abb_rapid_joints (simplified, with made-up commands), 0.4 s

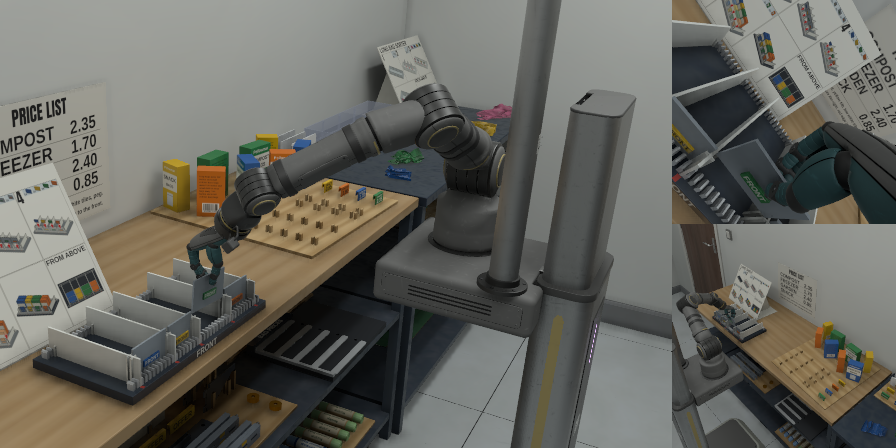R joints -91 53 -48 85 2 40 57, 408 391 120, -1 -14 -99, 100 2 -1, 0, tips 12 32 104, 17 43 104, 5 43 103. Torso joints 578. Base. Camera -354 1496 757, 40 -84 -36, -89 -45 6
MoveAbsJ [-91.0,53.2,-47.6,84.7,2.3,39.7,56.7], v10, fine, tool0;
g_MoveTo 0.0;
Set_thumb [11.6,31.6,104.3];
Set_index [17.1,43.2,104.4];
Set_middle [4.7,43.2,103.2];
Set_torso [577.9];
Set_base [0.0,0.0,0.0];

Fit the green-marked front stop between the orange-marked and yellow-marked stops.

MoveAbsJ [-90.1,56.3,-47.2,80.2,1.4,44.5,56.3], v50, fine, tool0;
Set_thumb [13.1,42.8,100.5];
Set_index [16.9,38.0,102.3];
Set_middle [4.3,38.3,100.7];
Set_base [0.0,-0.2,0.0];
